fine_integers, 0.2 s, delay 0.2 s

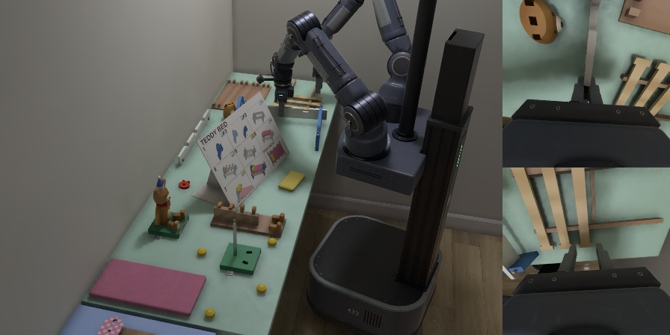R 413 -262 72, 0 0 -100, 26 -97 0, 37. L 476 -46 43, 0 0 -100, 36 -93 0, 8. Base. Camera -421 1804 1191, 40 -72 -57, -87 -49 0
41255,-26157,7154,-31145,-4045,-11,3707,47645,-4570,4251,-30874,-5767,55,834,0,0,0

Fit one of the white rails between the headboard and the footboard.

41246,-26149,7159,-31144,-4045,-12,3707,47634,-4656,4068,-30865,-5771,-9,3333,25,-16,-3
